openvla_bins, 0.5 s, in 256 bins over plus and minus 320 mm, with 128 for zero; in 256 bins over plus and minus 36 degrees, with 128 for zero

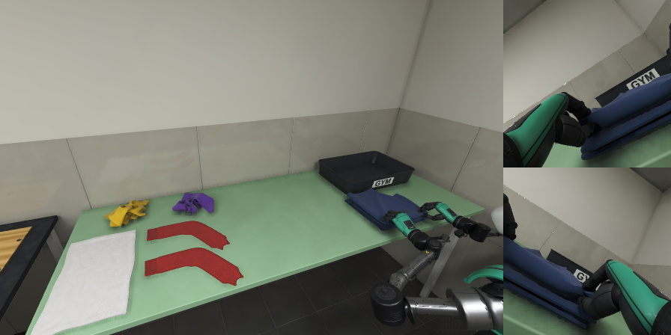R 852 222 1174, -41 23 88, -20 -97 16, 3, tips 16 32 124, 22 50 126, 6 50 126, -13 47 122, -28 49 109. L 660 250 1114, -16 19 97, 21 97 -15, 1, tips 19 -45 121, 24 -62 127, 4 -60 127, -13 -53 122, -27 -53 110. Base. Camera 774, 1 -89 -45

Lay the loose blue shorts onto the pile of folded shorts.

128 128 128 128 128 128 0 128 127 129 128 129 129 128 128 128 128 128 128 128 128 128 128 128 127 128 128 128 1 128 128 128 128 128 128 128 128 128 128 128 128 128 128 128 128 128 128
